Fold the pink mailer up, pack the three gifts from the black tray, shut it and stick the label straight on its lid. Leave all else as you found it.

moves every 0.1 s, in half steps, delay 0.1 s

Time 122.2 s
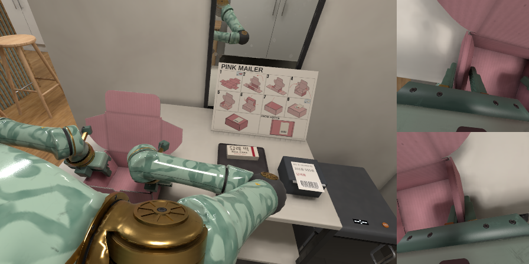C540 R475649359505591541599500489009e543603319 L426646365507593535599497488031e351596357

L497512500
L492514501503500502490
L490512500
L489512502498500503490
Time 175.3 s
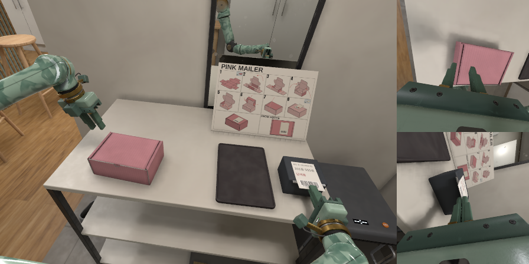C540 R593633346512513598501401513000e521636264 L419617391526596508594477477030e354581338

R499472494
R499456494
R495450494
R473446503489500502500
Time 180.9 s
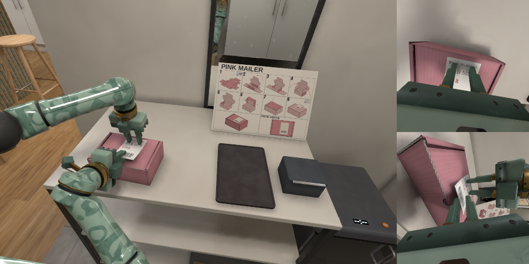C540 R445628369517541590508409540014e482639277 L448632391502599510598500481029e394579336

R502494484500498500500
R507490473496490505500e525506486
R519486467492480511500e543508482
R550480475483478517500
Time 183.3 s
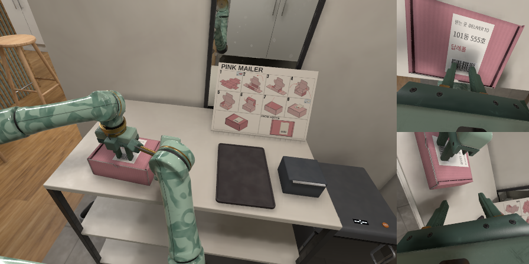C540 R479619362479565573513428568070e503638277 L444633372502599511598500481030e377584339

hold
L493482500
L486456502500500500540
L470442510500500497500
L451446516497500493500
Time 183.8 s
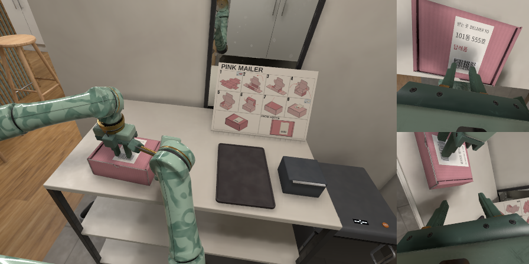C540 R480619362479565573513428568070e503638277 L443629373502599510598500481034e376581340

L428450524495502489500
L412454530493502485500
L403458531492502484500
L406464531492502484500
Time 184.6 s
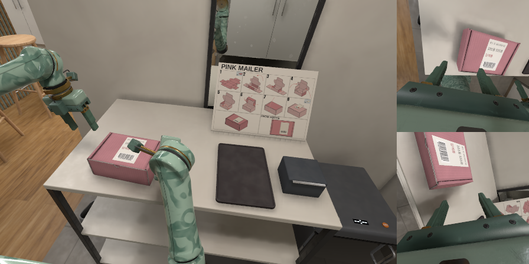C540 R479619362479565573513428568070e503638277 L412611383521598503596480480070e346576337

L500498500
hold
hold
hold
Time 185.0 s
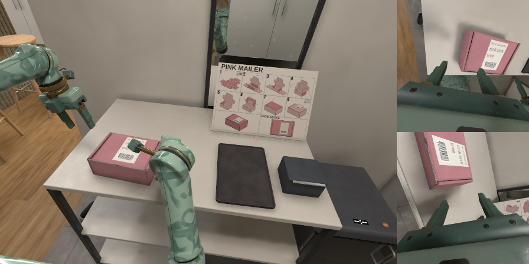C540 R480619362479565573513428568070e503638277 L410611383522598503596479480070e345576337

hold
hold
hold
hold
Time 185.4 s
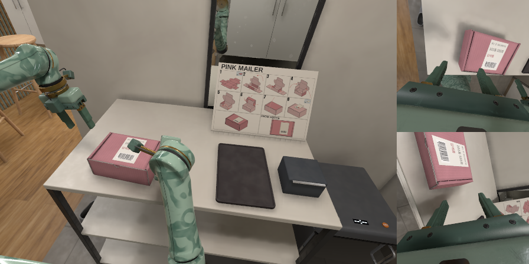C540 R479619362479565573513428568070e503638277 L410611383522598503596479480070e345576337

hold
hold
hold
hold
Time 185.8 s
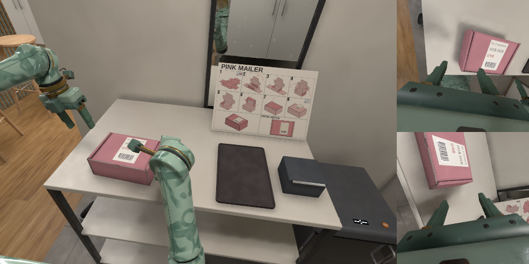C540 R479619362479565573513428568070e503638277 L410611383522598503596479480070e345576337

done
